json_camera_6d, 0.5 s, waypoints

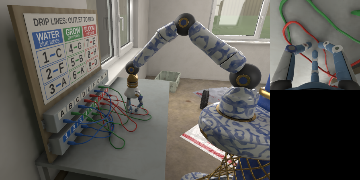R -15 115 1008, 0 92 40, -100 -2 3, 21, tips 0 -19 147, 16 9 146, -16 9 146. Base. Camera 529, 0 -92 -40
{"arm": {"position": [-0.015, 0.115, 1.008], "rotation": [-0.035, 0.398, -0.917, -0.999, -0.018, 0.030], "gripper": 0.021, "thumb": [0.000, -0.019, 0.147], "index": [0.016, 0.009, 0.146], "middle": [-0.016, 0.009, 0.146]}, "base": [0.000, 0.000, 0.000]}

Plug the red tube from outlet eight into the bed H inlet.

{"arm": {"position": [-0.021, 0.122, 1.001], "rotation": [-0.035, 0.401, -0.915, -0.999, -0.018, 0.031], "gripper": 0.023, "thumb": [0.000, -0.019, 0.146], "index": [0.017, 0.010, 0.147], "middle": [-0.016, 0.010, 0.146]}, "base": [0.000, 0.000, 0.000]}
